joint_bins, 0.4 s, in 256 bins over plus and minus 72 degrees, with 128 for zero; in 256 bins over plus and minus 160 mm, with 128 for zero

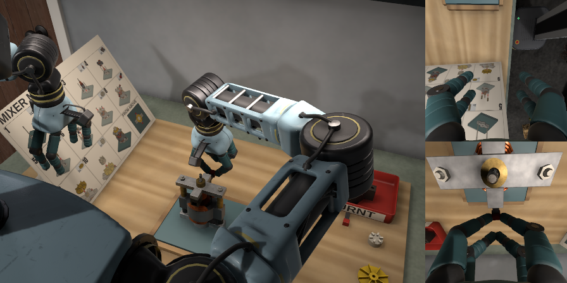R joints 98 27 -105 91 -95 74 159, 538 -85 137, 21 -1 -98, 7 100 0, 9, tips 18 -12 130, 19 13 130, -19 5 130, -19 -6 130. L joints 103 59 -94 124 -81 92 -119, 391 194 215, 1 -1 -100, -100 6 -1, 74, tips 18 45 131, 19 -45 131, -19 -45 131, -19 45 131. Torso joints 755. Base. Camera -116 -324 780, 72 27 -64, 34 -94 -1

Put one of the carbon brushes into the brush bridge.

129 130 128 133 127 128 131 0 128 128 128 128 128 128 128 128 128 128 128 128 128 128 128 128 128 128 128 170 128 128 128 128 128 128 128 128 128 128 128 128 128 128 128 128
